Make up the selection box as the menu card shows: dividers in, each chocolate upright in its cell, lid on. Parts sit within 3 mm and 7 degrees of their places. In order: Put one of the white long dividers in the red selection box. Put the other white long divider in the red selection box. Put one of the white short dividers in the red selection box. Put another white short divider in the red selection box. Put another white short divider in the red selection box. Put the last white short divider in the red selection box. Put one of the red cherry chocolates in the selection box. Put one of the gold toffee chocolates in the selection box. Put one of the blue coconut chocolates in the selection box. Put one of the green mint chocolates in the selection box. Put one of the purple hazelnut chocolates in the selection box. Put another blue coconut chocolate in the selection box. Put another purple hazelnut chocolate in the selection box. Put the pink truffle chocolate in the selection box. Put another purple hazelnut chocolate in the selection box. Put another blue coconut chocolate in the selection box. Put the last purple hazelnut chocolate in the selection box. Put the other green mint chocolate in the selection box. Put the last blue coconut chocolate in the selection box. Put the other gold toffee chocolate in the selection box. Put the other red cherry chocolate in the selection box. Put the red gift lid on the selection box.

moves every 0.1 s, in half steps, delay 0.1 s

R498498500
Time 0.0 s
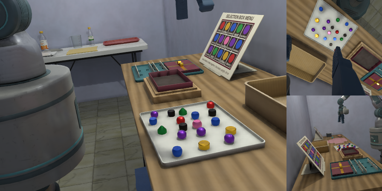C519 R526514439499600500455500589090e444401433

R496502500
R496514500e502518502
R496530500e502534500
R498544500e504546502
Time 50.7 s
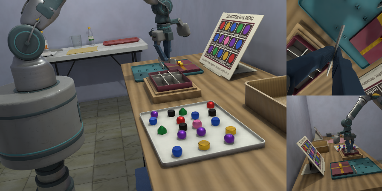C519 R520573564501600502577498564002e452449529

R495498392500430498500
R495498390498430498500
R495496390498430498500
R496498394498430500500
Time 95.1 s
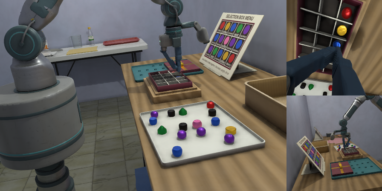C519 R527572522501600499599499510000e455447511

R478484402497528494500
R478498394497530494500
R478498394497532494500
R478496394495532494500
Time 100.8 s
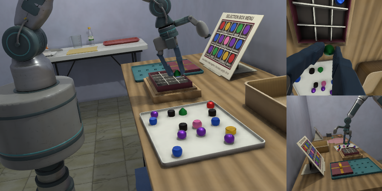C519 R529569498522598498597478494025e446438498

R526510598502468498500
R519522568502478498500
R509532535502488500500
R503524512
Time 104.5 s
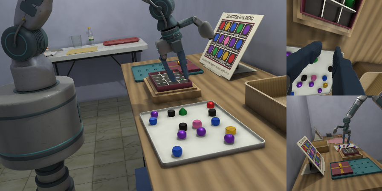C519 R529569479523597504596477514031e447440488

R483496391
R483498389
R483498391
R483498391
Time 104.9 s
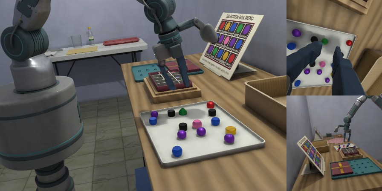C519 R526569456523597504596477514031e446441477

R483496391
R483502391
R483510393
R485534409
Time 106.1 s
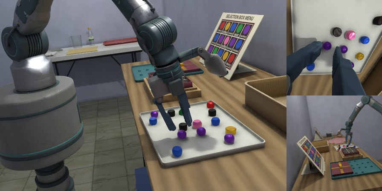C519 R521583418523597504596477514031e449454455

R498536500
R498540500
R496526500
R496510500498500500500
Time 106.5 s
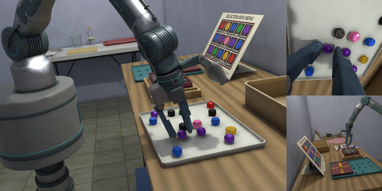C519 R521589418522597504596477513031e452457453

hold
hold
hold
R496498500500500500489
hold
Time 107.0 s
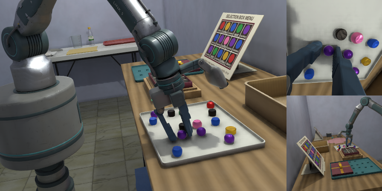C519 R521591418522597503597478514031e452458453

hold
hold
hold
hold
hold
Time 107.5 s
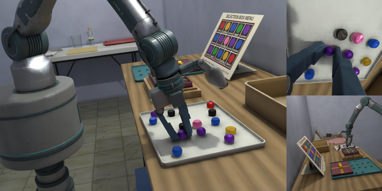C519 R520591417522598503597478514025e452458453

hold
R498472502
R498444504
R502414516
R503404534
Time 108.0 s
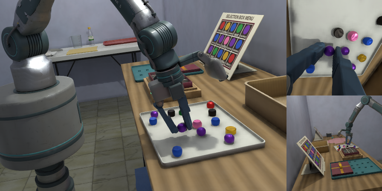C519 R521584418522597503597478514025e450455454

R508418563
R511444589
R515472607
R515488613502500500500
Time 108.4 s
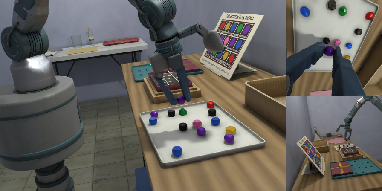C519 R523569432522597502597478514025e445445465

R515496615
R517496615
R517496615
R515498615
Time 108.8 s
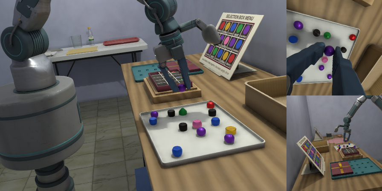C519 R528569459522598502597478513025e446441479

R515496615
R515498615
R515496615
R515498615
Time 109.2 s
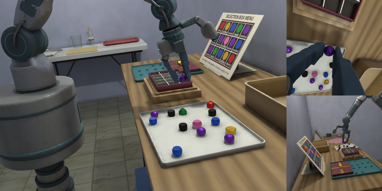C519 R531569480522598502597478513025e448440487

R515500613
R515506607
R509522575
R504532540
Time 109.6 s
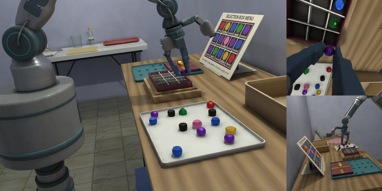C519 R535571503522598502597478514025e451443500

R499524512
R498506502
hold
hold
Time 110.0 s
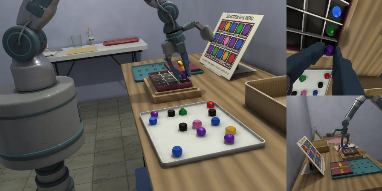C519 R535575505522597503597478513025e453444501

R498504500
R498512500
R498516500
R496512500
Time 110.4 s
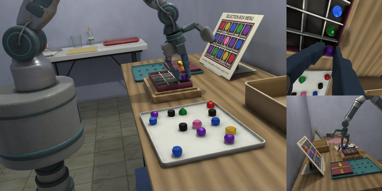C519 R535576505522597503597478514025e454445501

R496506500
R496500500500500500510
R498498500500500500503
R498496500
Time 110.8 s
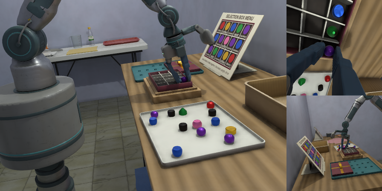C519 R535578505522597503597478514026e455446501

hold
hold
hold
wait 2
R498476500
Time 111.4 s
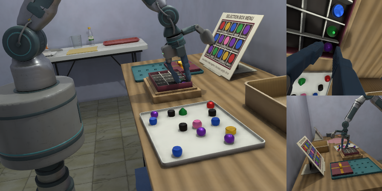C519 R535578505522597503597478513028e455446501

R499454494500498500500
R504448463500490500500
R509460431500480500504
R515478408500474500500
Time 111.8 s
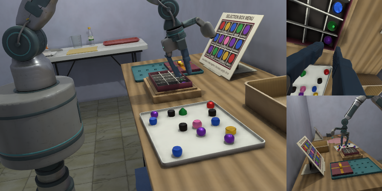C519 R536570498522597504595478520028e451443496

R516490400500472500500
R516498398500470500500
R516496396500470498500
R514498396500470498500
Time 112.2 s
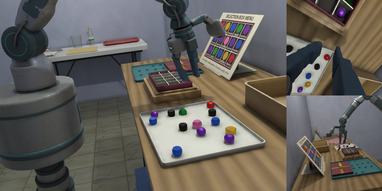C519 R540569479520598509590478538032e453445488

R516496396498470498500
R516498398498470500500
R516498398498470500500
R514504398500472500500
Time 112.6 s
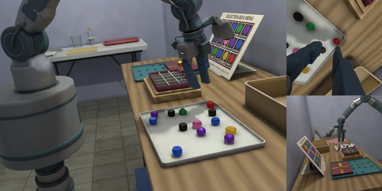C519 R543569457518597513579478556032e457451476

R515514402500472498500
R512540418498476498500
R508562439498484500500
R503564468498492500500
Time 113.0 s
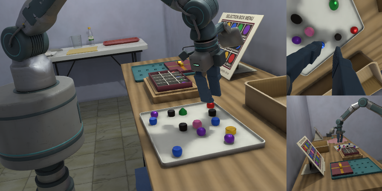C519 R546575439515597517567477570032e461461464

R501548486
R498524498
R498506500500500498500
hold
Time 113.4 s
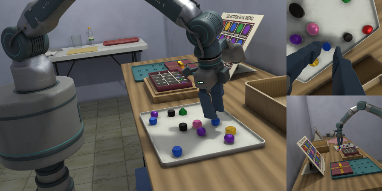C519 R547584435515597517566478572032e465469460

hold
R496516500
R496534498
R496538498
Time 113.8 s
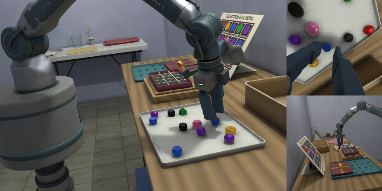C519 R547586435515597517565477572032e465469460

R498524498
R496510500
hold
hold
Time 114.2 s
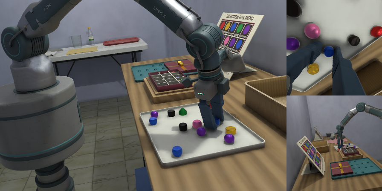C519 R547591435515597517565477572031e467472458

R498498500500500500489
hold
hold
hold
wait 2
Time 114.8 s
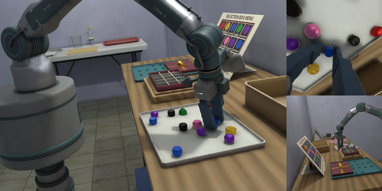C519 R547591435515597517565477572026e467473458

hold
hold
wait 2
R496474502
R496448504
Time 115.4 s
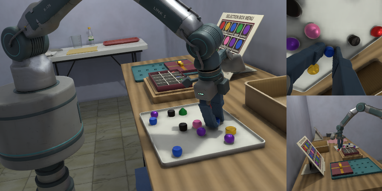C519 R547591435515597517565477572024e467473458

R493420515500502500500
R491410529500504500500
R485416556500510500500
R478434579500514502500
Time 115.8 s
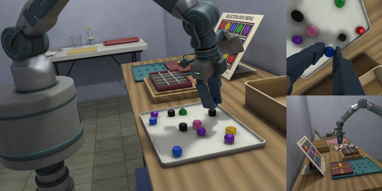C519 R546575439516597516567477571024e463464462

R473460595500516502500
R474480601500516500500
R472494605502518500500
R472496605502518500500
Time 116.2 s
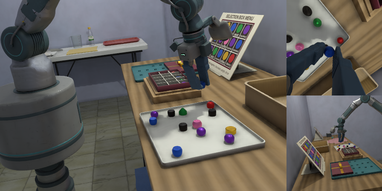C519 R541569459518597514575478562024e456451473

R470496605500518500500
R470496607500518500500
R470498607502518500500
R470498605502518502500
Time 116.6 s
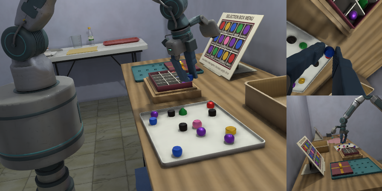C519 R535569483520597511584477550024e451443488

R470498605502518502500
R470496605500518500500
R472496605500518500500
R472496607502518500500
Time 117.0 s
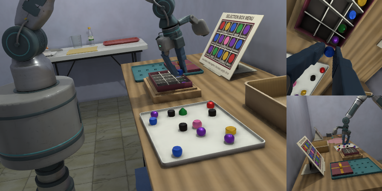C519 R530569502521597508589478539024e448440496

R472498605502518500500
R470498605502518500500
R470498605502518500500
R470498605500518500500
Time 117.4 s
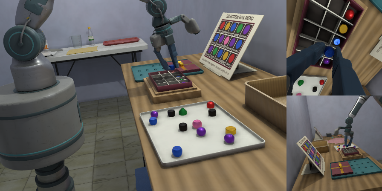C519 R524569527522597506594477525024e444438510

R470500603500518500500
R473508597502518500500
R480522566502512500500
R489532533502506502500
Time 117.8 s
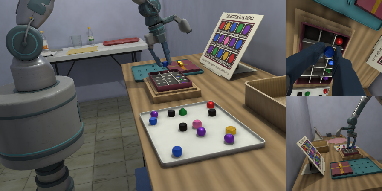C519 R519571546523597502596477514024e443439520

R495522511
R498506500
hold
hold
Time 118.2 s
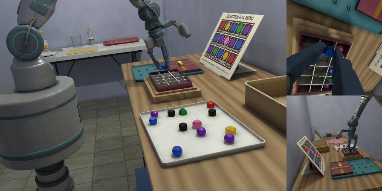C519 R519574547522598503597478513024e445441521

hold
hold
hold
R500498498
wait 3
R498506500
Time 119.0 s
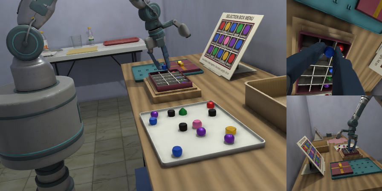C519 R519574547522598503597478513024e445441521

R498512500
R498516500
R498512498500500498500
R498506498
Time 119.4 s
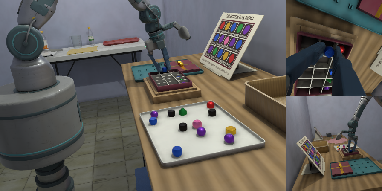C519 R519577547522598503597478513024e446442522

R498500498500500500510
R498498500500500500503
hold
hold
